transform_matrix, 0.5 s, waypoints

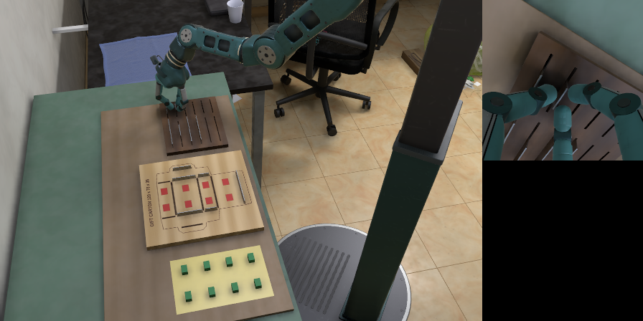R 600 8 44, 0 0 -100, -77 -64 0, 14, tips 0 -16 152, 13 8 153, -13 8 153. Base. Camera -134 980 1016, 33 -62 -71, -89 -46 0
matrix: 0.636 -0.771 -0.001 0.600 -0.771 -0.636 -0.003 0.008 0.001 0.002 -1.000 0.044; gripper: 0.014; thumb: 0.000 -0.016 0.152; index: 0.013 0.008 0.153; middle: -0.013 0.008 0.153
base: 0.000 0.000 0.000

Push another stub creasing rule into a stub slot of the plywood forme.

matrix: 0.638 -0.770 0.002 0.600 -0.770 -0.638 -0.003 0.008 0.004 0.001 -1.000 0.042; gripper: 0.007; thumb: 0.000 -0.012 0.152; index: 0.009 0.005 0.153; middle: -0.009 0.005 0.153
